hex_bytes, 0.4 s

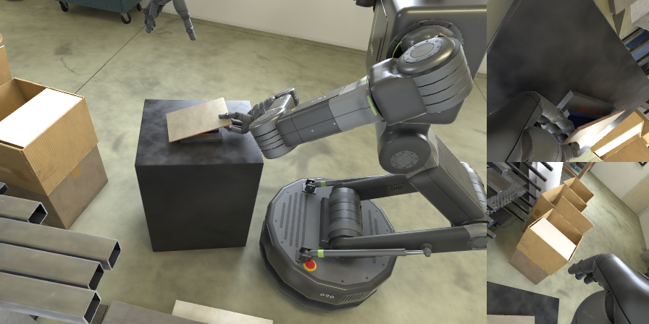R -150 379 814, 0 100 0, -98 0 20, 96, tips 15 -12 123, 21 106 124, 4 106 125, -13 107 122, -28 104 102. L -2 664 828, -99 -9 8, 9 -99 5, 0, tips 16 -40 124, 21 -55 125, 5 -55 126, -13 -51 122, -27 -49 109. Camera 1279, 7 72 69, 99 -10 0

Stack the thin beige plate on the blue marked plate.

8008008008008008000008008008008008008008008008008008008008008008007F974F7C0B0980B81DFFC7FD89C85B8047988337FF79B8397F97E8811800800800
